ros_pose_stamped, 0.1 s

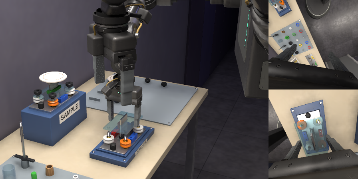R 472 -79 90, 0 0 -100, 96 -27 0, 83. L 420 360 400, 0 0 -100, -61 79 0, 110. Camera 267 1093 728, 13 -90 -41, -99 -15 1
right_pose: {position: {x: 0.4725, y: -0.0787, z: 0.0905}, orientation: {x: -0.797, y: -0.604, z: -0.001, w: 0.000}}
right_gripper: {position: 0.0831}
left_pose: {position: {x: 0.4196, y: 0.3597, z: 0.3996}, orientation: {x: 0.323, y: -0.946, z: 0.002, w: 0.001}}
left_gripper: {position: 0.1100}

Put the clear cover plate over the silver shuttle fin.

right_pose: {position: {x: 0.4717, y: -0.0783, z: 0.0853}, orientation: {x: -0.796, y: -0.605, z: -0.002, w: 0.000}}
right_gripper: {position: 0.0733}
left_pose: {position: {x: 0.4195, y: 0.3596, z: 0.3997}, orientation: {x: 0.323, y: -0.946, z: 0.002, w: 0.001}}
